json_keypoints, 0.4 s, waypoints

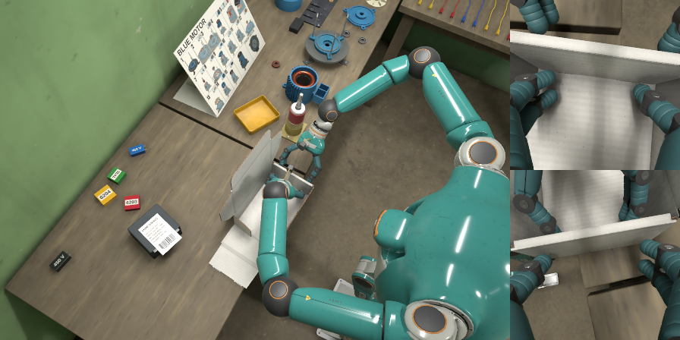R 474 -151 862, 9 59 -80, 98 -21 -5, 92, tips 0 -55 145, 12 54 147, -12 54 147. L 480 -96 832, 0 -56 -83, -100 1 -1, 81, tips 0 50 146, 12 -48 147, -12 -48 147. Base. Camera 356 508 2086, 18 -43 -89, -89 -46 5
{"right": {"points": [463.3, -221.1, 958.5, 419.0, -139.0, 864.6, 528.6, -162.1, 859.5], "thumb": [0.0, -54.9, 145.4], "index": [11.5, 54.0, 146.6], "middle": [-11.5, 54.5, 146.6]}, "left": {"points": [480.2, -28.4, 931.7, 429.8, -95.3, 832.1, 530.8, -96.0, 832.6], "thumb": [0.0, 49.7, 145.6], "index": [11.5, -48.5, 146.7], "middle": [-11.5, -48.2, 146.6]}, "base": [0.0, 0.0, 0.000]}

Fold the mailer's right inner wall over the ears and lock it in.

{"right": {"points": [466.4, -214.8, 955.3, 420.4, -131.2, 863.4, 530.5, -152.3, 857.6], "thumb": [0.0, -55.5, 145.4], "index": [11.5, 54.6, 147.3], "middle": [-11.5, 54.1, 146.6]}, "left": {"points": [479.7, -25.7, 931.9, 429.7, -93.1, 832.4, 530.9, -92.8, 832.8], "thumb": [0.0, 50.5, 145.6], "index": [11.5, -49.0, 146.7], "middle": [-11.5, -47.9, 146.7]}}
